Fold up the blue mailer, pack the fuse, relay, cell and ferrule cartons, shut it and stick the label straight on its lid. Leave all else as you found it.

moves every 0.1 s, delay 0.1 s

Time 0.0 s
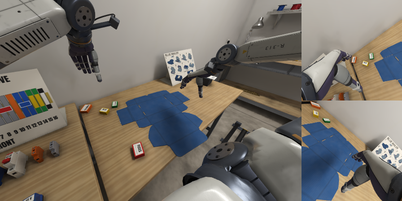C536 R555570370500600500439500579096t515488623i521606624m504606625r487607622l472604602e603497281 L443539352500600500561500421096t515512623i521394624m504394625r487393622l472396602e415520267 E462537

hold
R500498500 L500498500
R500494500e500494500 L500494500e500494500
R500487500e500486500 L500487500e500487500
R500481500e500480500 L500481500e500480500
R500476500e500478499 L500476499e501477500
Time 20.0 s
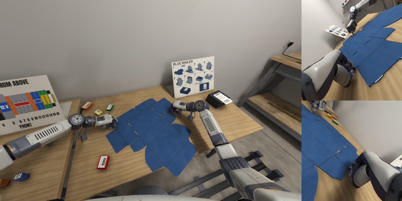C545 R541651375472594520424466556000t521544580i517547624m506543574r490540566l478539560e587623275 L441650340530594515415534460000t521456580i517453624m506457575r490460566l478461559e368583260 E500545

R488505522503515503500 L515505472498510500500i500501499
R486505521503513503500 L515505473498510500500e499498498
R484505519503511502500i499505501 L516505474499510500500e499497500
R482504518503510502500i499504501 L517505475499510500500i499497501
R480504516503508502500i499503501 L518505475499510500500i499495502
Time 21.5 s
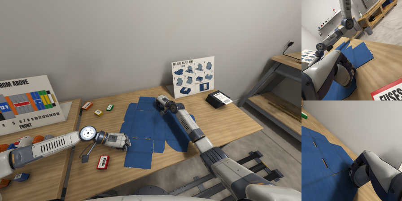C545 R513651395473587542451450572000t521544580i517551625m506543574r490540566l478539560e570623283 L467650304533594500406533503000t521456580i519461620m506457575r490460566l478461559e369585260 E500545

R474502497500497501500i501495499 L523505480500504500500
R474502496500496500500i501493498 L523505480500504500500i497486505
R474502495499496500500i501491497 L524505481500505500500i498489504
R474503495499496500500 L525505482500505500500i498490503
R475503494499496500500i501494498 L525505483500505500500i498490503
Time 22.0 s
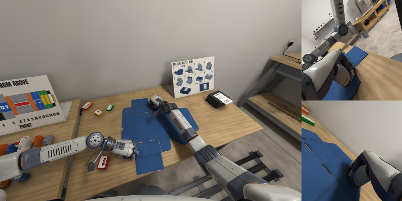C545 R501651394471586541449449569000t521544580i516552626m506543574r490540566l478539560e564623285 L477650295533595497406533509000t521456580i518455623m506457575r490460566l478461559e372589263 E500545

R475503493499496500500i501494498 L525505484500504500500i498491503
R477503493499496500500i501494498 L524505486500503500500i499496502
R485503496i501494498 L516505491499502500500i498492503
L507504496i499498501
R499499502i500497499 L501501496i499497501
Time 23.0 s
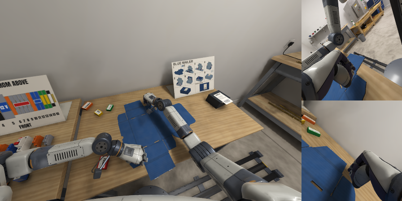C545 R489642392468587538444450566000t521544580i518545624m506543574r490540566l478539560e560621288 L490641285532594494407533516000t521456580i517451625m506457575r490460566l478461559e376592268 E500545

Re501499500
Ri499502501
L500500500
R505501489500497499500e516501498 L495500511500497500500
R515501469500491498500e538503490 L485501532500491500500
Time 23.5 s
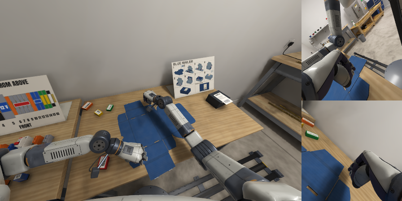C545 R489638392468587538444450566000t521544580i517547624m506543574r490540566l478539560e561620289 L489638285532594494407533516000t521456580i517452624m506457575r490460566l478461559e375590269 E500545

R524502453499486497500e552503482 L478502548500487500500
R526502447498483497500e552500479 L476502552500486500500
R525502447498483497500e550497479 L475502552501485500500
R524502447498483497500 L474502553501485500500
R524502448498483497500 L475502552500485500500
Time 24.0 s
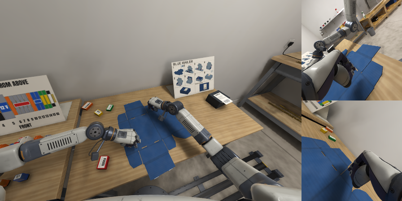C545 R499639369465589530428454552000t521544580i517548625m506543574r490540566l478539560e584621281 L479639308533594501406533496000t521456580i517452624m506457575r490460566l478461559e372586267 E500545

R525502447498483497500 L476502552500485500500
R526502447498483497500 L476502552500485501500
R525502447498483497500 L476501552500486501500
R525502447498483497500 L476501552501486500500e504499510
R525501448498483497500 L476502552501485500500
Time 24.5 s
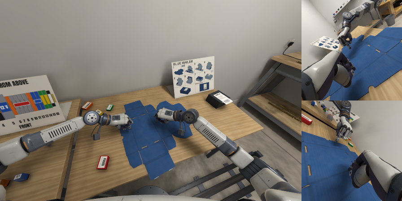C545 R512640342463591517414460530000t521544580i517548625m506543574r490540566l478539560e606615269 L466639335531595509410533471000t521456580i517452624m506457575r490460566l478461559e373586269 E500545

R525501447498483497500 L475502552500485500500
R524501447498483497500 L476502552500485500500
R525502447498483497500 L475502553501485501500
R525502448498483497500 L476502552501485501500
R519501459498487497500 L481501541500488500500
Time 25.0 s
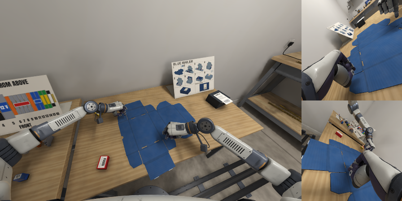C545 R524641317465594505407465507000t521544580i517548625m506543574r490540566l478539560e621605256 L455640360529594516419533451000t521456580i517452624m506457575r490460566l478461559e377587276 E500545

R510500479498493499500 L491500521500494500500
hold
R500501500 L500500500
hold
R500500500
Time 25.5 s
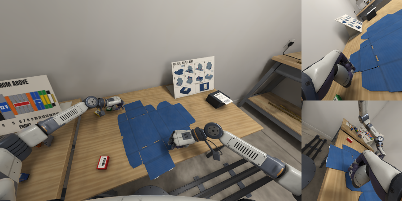C545 R530641303467594498406467494000t521544580i517548625m506543574r490540566l478539560e626600251 L448640373526594520426533441000t521456580i517452624m506457575r490460566l478461559e380588280 E500545

hold
R500507500 L500508499e500499501
R500521501 L500521500e505507502
R500528500 L500528500
R500525500 L500525500
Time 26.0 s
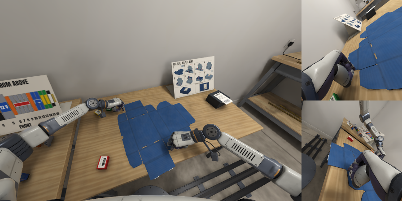C545 R530646303467594498406467494000t521544580i517548625m506543574r490540566l478539560e625602251 L448646373526594520426533441000t521456580i517452624m506457575r490460566l478461559e381589280 E500545

R500516500 L499515500
L500507500
Ri500499500 Li500501500
R500505500500500499500i500499500
Ri500501500 Li500501500
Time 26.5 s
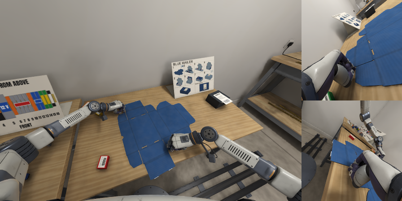C545 R530651304467594498406467494000t521544580i517547624m506543574r490540566l478539560e624604251 L448650374526594521427533441000t521456580i517453624m506457575r490460566l478461559e383593281 E500545

R500505500i500501500 Li500499500
hold
R498506501500499499500i500499500 L502505499
R496506503 L503505497499501501500
R502506511500501499500i500499500 L498505491499502501500i500501500
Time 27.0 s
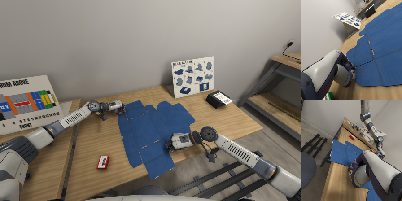C545 R530650304467594498406467493000t521544580i518546624m506543574r490540566l478539560e623604251 L449650374526594521427534441000t521456580i517452624m506457575r490460566l478461559e383593281 E500545

R511506520500503499500i499503501 L491505485
R515506527500506499500i499503501 L487505481499502500500i501505498
R514506529500508500500i500502501 L487505480499502500500i501504499
R512506529500509500500 L488505479499503500500
R510506531501509499500i499503501 L488505479499503500500i501503499
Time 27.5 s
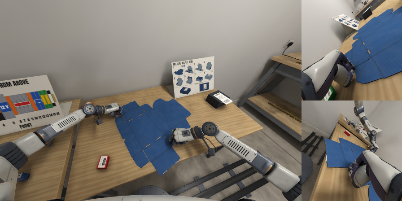C545 R534651313466594500406466501000t521544580i518546624m506543574r490540566l478539560e623605253 L443650366526594521425533443000t521456580i517450625m506457575r490460566l478461559e379592275 E500545

R509506532501509499500 L489505479499503500500
R508506531501509499500 L490505478499503500500i500503499
R507506531500509499500i499506502 L490505478499504501500i500503499
R507506532500509499500i499507502 L491505477498504500500
R506506531500509499500i498508502 L492505478498504500500i500502499e491492486
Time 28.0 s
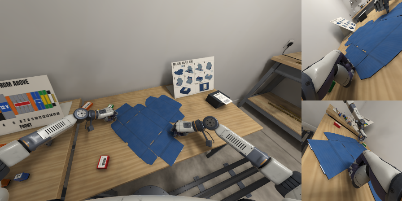C545 R538651328467594505407467515000t521544580i518545623m506543574r490540566l478539560e621606257 L437650356527594520422533447000t521456580i517453624m506457575r490460566l478461559e373589266 E500545

R505505530501509499500 L493505477499504500500e491491486
R505505530501509499500 L494505477499505500500
R506505531500509500500i498507502 L495505476499506500500i500502499
R505505530500508500500i498508502 L497505476499506501500i500501500
R505505530500508499500 L500505476499506501500i500501500
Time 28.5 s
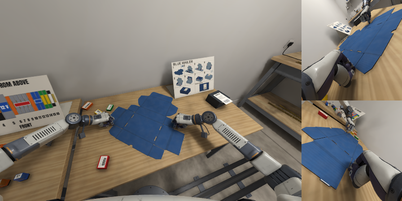C545 R541651342468594510410467529000t521544580i517548625m506543574r490540566l478539560e617608262 L434650345529594518419534453000t521456580i517450625m506457575r490460566l478461559e369586259 E500545

R505504530500509499500 L505505476499507501500
R505504530500509499500 L509505478499508500500i501506498
R505504530500508499500 L514504480499508500500i501507497
R504504530500508499500 L517505483498508500500i501507497
R504504530500509499500 L520505485498508501500
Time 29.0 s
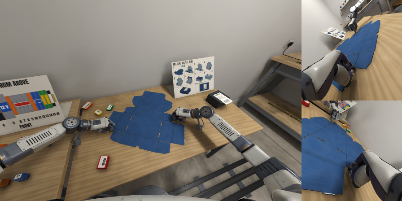C545 R544651357470594514415467541000t521544580i517549625m506543574r490540566l478539560e613609268 L438650334530594514414534463000t521456580i517453624m506457575r490460566l478461559e367583254 E500545

R504504529500509500500 L522505487499508501500i500501500
R503504530500508500500 L523506488499508500500
R502504528500507499500 L522506490499507500500i500498501
R501504519500505499500 L515506493i499496501
R501503508 L507505496i499495502
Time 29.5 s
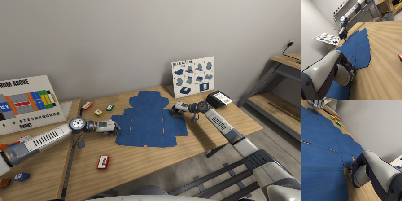C545 R545651371473594518421467552000t521544580i517549625m506543574r490540566l478539560e607610276 L447650329531594510409533473000t521456580i519461620m506457575r490460566l478461559e368585256 E500545

R503500504500502500500 L501501496i499493503
R504493505500502500500 L499494495
R503474504i499504501 L499476497i499496502e493483498
R501459501i500501500 L499460499i499497501e491476499
R501468499i500498500 L500468499i499497501
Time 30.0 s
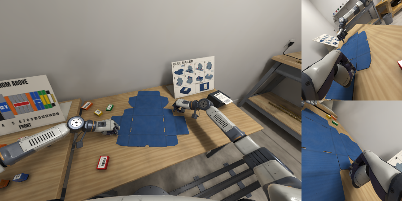C545 R546644372473594519423467554000t521544580i517550625m506543574r490540566l478539560e608608276 L448644327531595509409532474000t521456580i518455623m506457575r490460566l478461559e367582255 E500545

R500487499 L500487499
Ri500499500
hold
Li500500501
Rt500500502i500503501
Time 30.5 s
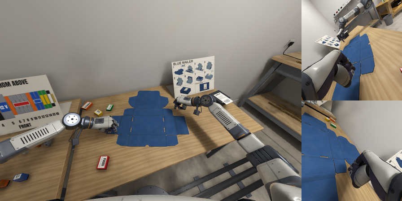C545 R546638372473595519423467554000t521544580i517547624m506543574r490540566l478539560e610606277 L447638326531595509409533474000t521456580i517452624m506457575r490460566l478461559e365578254 E500545

Rt499499514i498518504
Rt497483536i497536504
Rt495455540i498549499l501500500
Rt496446526i500542496
Rt498463507
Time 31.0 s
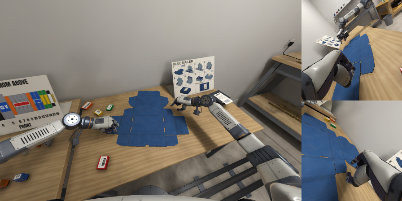C545 R546638372473594519423467554035t517516623i515589628m506543574r490540566l478539560e610606278 L447638327531595509409533474000t521456580i517452624m506457575r490460566l478461559e365578255 E500545

Rt499483498
Ri500503499
hold
R497500496500501500500t500509501i500488502 L504500503500501500500
R486501480499502499500t500511501i500483499 L517500516499502501500
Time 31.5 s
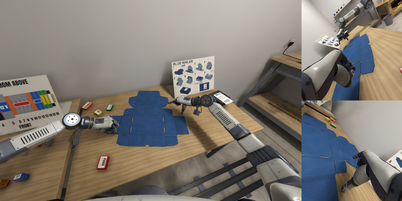C545 R546638372473594519423467554071t515489623i515605624m506543574r490540566l478539560e610606278 L448638327531595509409533474000t521456580i517452624m506457575r490460566l478461559e365578255 E500545

R474502465499504498500t500513500i500485496 L530501529498502502500
R468504456498504497500t500510496i500487487 L538501537498502503500
R468503456498504498500t500511489i501488484 L539501537499503503500
R467503455498504498500t500512483i501489488 L539501537499503503500
R467503455498505498500t500509486i501490495 L538501536499502503500e534511544
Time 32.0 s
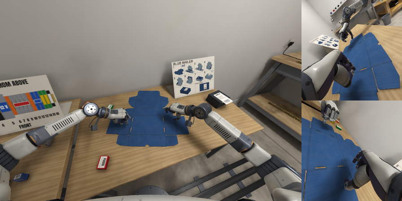C545 R532639353478596518425472560036t516510617i516578610m506543574r490540566l478539560e613608269 L464639342528596505407528477000t521456580i517452624m506457575r490460566l478461559e375589271 E500545

R467503455497505498500t501512492i500496499 L538501536499502503500e536506543
R467503455497504498500t501507499i500499500 L538501536499503503500
R468503457498504498500t500506499i501493498m500500499r500500498l501501499 L538501536499503503500
R468503456498504498500t500501499i500497500m501500500r500500499l501500500 L538501536499502503500
R468503455498505498500t500501499m500500501 L538501537499502503500
